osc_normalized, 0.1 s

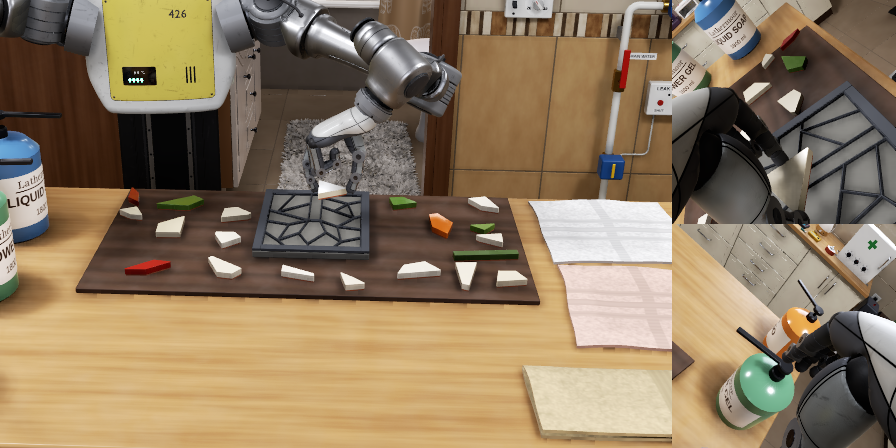R 614 -238 321, 0 0 -100, 100 0 0, 104, tips 9 -10 133, 25 112 135, 7 113 135, -11 113 131. L 613 292 88, 0 0 -100, 16 99 0, 28, tips 13 -19 134, 16 -79 135, 7 -48 68, -11 -47 60. Base. Camera 2103 88 733, -89 13 -43, 13 99 1

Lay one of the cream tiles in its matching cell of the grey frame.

[0.000, 0.000, 0.000, 0.000, 0.000, 0.000, -1.00, 0.000, 0.000, 0.000, 0.000, 0.000, 0.000, 0.000, 0.000, 0.000, 0.000, 0.000, 0.000, -0.025, -0.055, -0.012, -0.005, 0.005, -0.257, 0.75, 0.000, -0.006, 0.005, 0.000, 0.000, 0.000, 0.000, 0.000, 0.000, 0.000, 0.000, 0.000, 0.000, 0.000, 0.000]
